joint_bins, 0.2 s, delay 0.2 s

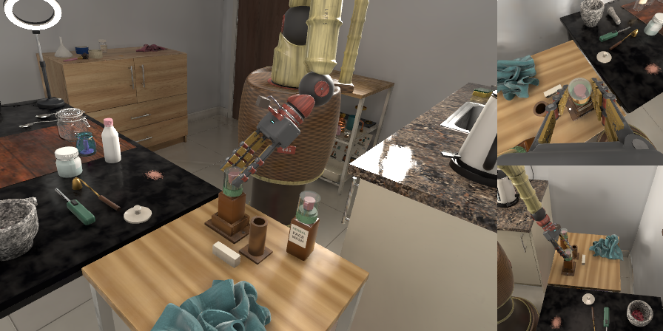R joints -5 9 55 101 -97 39 -22, 523 -131 164, 32 -61 -73, -88 -48 1, 46. Torso joints 293. Base. Camera 1220 -60 553, -89 -5 -46, -10 99 8

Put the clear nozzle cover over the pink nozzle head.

129 129 127 128 129 127 126 109 128 128 128 128
